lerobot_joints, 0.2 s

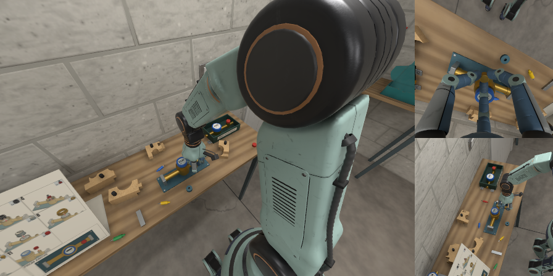R joints 0 7 125 0 40 -87, 357 -1 111, 1 0 -100, 6 100 0, 12, tips 0 -14 146, 13 8 146, -12 7 146. Torso joints 266. Base. Camera 37 164 655, 56 -40 -73, -58 -81 0
{"j1.pos": 0.2, "j2.pos": 6.5, "j3.pos": 125.1, "j4.pos": 0.2, "j5.pos": 39.6, "j6.pos": -86.7, "grip.pos": 9, "thumb_x.pos": 0.0, "thumb_y.pos": -13.6, "thumb_z.pos": 145.9, "index_x.pos": 13.2, "index_y.pos": 7.5, "index_z.pos": 146.1, "middle_x.pos": -11.9, "middle_y.pos": 6.8, "middle_z.pos": 146.3, "t1.pos": 265.9, "forward.pos": 0.0, "left.pos": 0.0, "turn_left.pos": 0.0}

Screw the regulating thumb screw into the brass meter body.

{"j1.pos": 4.1, "j2.pos": 12.0, "j3.pos": 117.5, "j4.pos": 0.6, "j5.pos": 41.9, "j6.pos": -100.9, "grip.pos": 0, "thumb_x.pos": 0.0, "thumb_y.pos": -2.2, "thumb_z.pos": 140.4, "index_x.pos": -2.2, "index_y.pos": -1.7, "index_z.pos": 136.8, "middle_x.pos": 4.2, "middle_y.pos": -2.5, "middle_z.pos": 137.1, "t1.pos": 265.9, "forward.pos": 0.2, "left.pos": 0.0, "turn_left.pos": 0.0}
